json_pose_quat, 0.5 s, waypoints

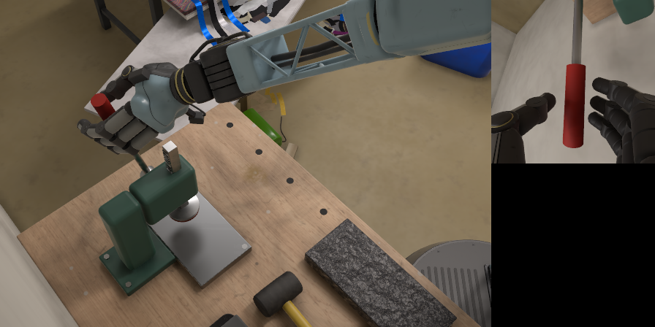R 996 66 437, 85 -7 -53, 1 99 -12, 52, tips 0 -39 176, 30 37 178, 0 37 178, -30 37 178. Camera 681 688 1216, 6 -56 -82, -100 -8 -2
{"arm": {"position": [0.996, 0.066, 0.437], "rotation": [0.483, -0.026, 0.874, -0.055], "gripper": 0.052, "thumb": [0.000, -0.039, 0.176], "index": [0.030, 0.037, 0.178], "middle": [0.000, 0.037, 0.178], "ring": [-0.030, 0.037, 0.178]}}

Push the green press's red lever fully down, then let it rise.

{"arm": {"position": [1.012, 0.064, 0.427], "rotation": [0.483, -0.026, 0.873, -0.054], "gripper": 0.038, "thumb": [0.000, -0.030, 0.175], "index": [0.030, 0.030, 0.178], "middle": [0.000, 0.030, 0.178], "ring": [-0.030, 0.030, 0.178]}}
